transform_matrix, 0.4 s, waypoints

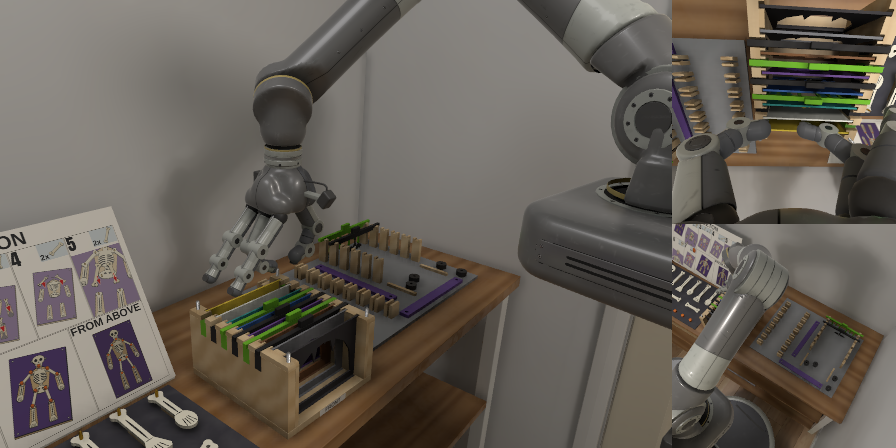R 516 256 176, 0 0 -100, -13 99 0, 32, tips 0 -28 158, 30 125 157, 0 26 160, -30 125 157. Base. Camera -159 740 559, 70 -62 -35, -65 -76 4
matrix: -0.991 -0.135 0.000 0.516 -0.135 0.991 -0.003 0.256 0.001 -0.003 -1.000 0.176; gripper: 0.032; thumb: 0.000 -0.028 0.158; index: 0.030 0.125 0.157; middle: 0.000 0.026 0.160; ring: -0.030 0.125 0.157
base: 0.000 0.000 0.000

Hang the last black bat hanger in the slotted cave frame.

matrix: -0.990 -0.143 0.000 0.601 -0.143 0.990 -0.002 0.115 0.000 -0.002 -1.000 0.176; gripper: 0.031; thumb: 0.000 -0.029 0.157; index: 0.030 0.125 0.156; middle: 0.000 0.027 0.160; ring: -0.030 0.125 0.156
